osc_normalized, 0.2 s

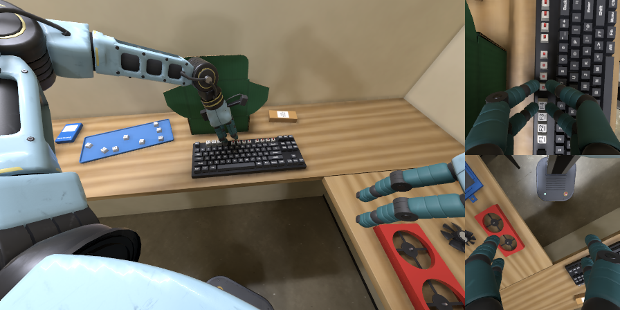R 284 -151 1255, 0 0 -100, 0 100 0, 112, tips 19 -66 131, 19 66 131, -19 66 131, -19 -66 131. L 513 221 1058, 16 -26 -95, -85 -52 0, 7, tips 19 11 131, 19 -12 131, -19 -13 131, -19 12 131. Base. Camera 123 32 1475, 58 27 -77, 42 -91 0

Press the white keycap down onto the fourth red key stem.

[0.000, 0.000, 0.000, 0.000, 0.000, 0.000, -1.00, 0.000, 0.000, 0.000, 0.000, 0.000, 0.000, 0.000, 0.000, 0.000, 0.000, 0.000, 0.000, 0.003, 0.000, -0.023, 0.000, 0.000, 0.000, 0.99, 0.000, 0.000, 0.000, 0.000, 0.011, -0.003, 0.000, 0.007, -0.004, 0.000, -0.008, -0.004, 0.000, 0.000, 0.000]
